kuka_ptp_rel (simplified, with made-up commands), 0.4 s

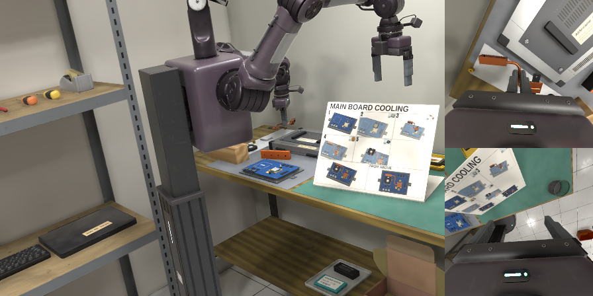R joints -18 146 24 91 -81 52 117, 471 -348 390, 0 0 -100, 0 -100 0, 110. L joints 99 48 -124 57 -71 19 -121, 563 469 83, 0 2 -100, -66 -75 -1, 5. Torso joints 725. Base. Camera -500 -1446 717, 34 89 -31, 90 -40 -15

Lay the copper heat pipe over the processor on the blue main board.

R: PTP_REL {A1 0.17, A2 -0.04, A3 0.04, A4 0.16, A5 -0.07, A6 -0.01, A7 0.07}
L: PTP_REL {A1 0.79, A2 1.16, A3 6.94, A4 18.32, A5 -2.61, A6 -7.45, A7 37.59}
L: GRIP(5.6)
